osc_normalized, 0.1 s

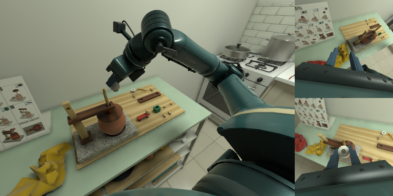R 444 -132 325, 60 35 -72, 50 -87 -1, 30. L 400 279 390, 57 -41 -71, -58 -81 0, 36. Base. Head -32 39. Camera 102 -46 519, 66 -42 -63, -54 -84 0

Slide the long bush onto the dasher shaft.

[0.057, 0.033, -0.005, -0.029, 0.035, 0.000, 1.00, 0.000, 0.000, 0.000, 0.000, 0.000, 0.000, 0.35, 0.000, 0.000, 0.000, 0.000, 0.000]
